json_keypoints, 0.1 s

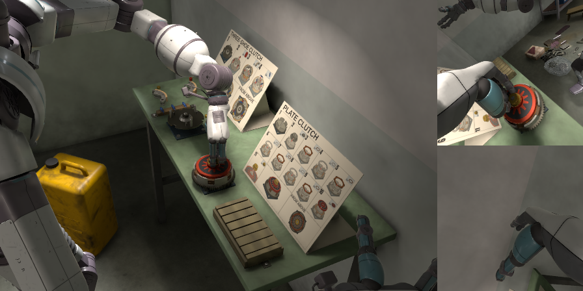R 702 -599 1230, 66 74 11, 74 -62 -25, 119, tips 21 -14 152, 30 130 154, 6 130 155. L 547 64 940, 0 -1 -100, 9 100 -1, 7, tips 8 -44 149, 33 -78 157, 8 -64 150. Camera 264 -1004 1827, 21 77 -61, 96 -26 0
{"right": {"points": [622.8, -688.6, 1217.4, 650.2, -556.1, 1247.5, 753.5, -642.6, 1213.4], "thumb": [21.3, -13.6, 151.9], "index": [29.9, 129.6, 153.6], "middle": [5.8, 130.3, 154.5]}, "left": {"points": [547.4, 64.7, 1060.2, 548.2, 77.4, 940.2, 545.8, 50.7, 940.3], "thumb": [7.5, -43.9, 148.9], "index": [33.5, -78.5, 156.8], "middle": [7.6, -63.7, 149.7]}}

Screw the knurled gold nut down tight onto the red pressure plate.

{"right": {"points": [620.8, -688.5, 1218.5, 648.2, -555.9, 1248.6, 751.5, -642.5, 1214.8], "thumb": [21.2, -13.5, 151.9]}, "left": {"points": [542.1, 64.8, 1060.1, 542.4, 80.3, 940.0, 539.4, 48.9, 940.1], "thumb": [9.5, -40.9, 148.9], "index": [32.5, -80.5, 155.8], "middle": [8.6, -67.7, 149.7]}}
